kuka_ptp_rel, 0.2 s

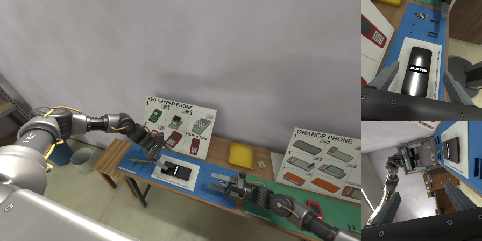R joints 36 31 -79 78 -13 43 -57, 441 -15 124, 0 100 0, 0 0 -100, 88. L joints 62 49 -96 89 -36 18 -143, 488 212 106, 0 -70 -71, -100 0 0, 88. Torso joints 838. Camera 128 26 775, 68 23 -70, 32 -95 0

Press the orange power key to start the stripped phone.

L: PTP_REL {A1 1.44, A2 1.97, A3 0.31, A4 1.40, A5 -1.35, A6 0.97, A7 0.22}
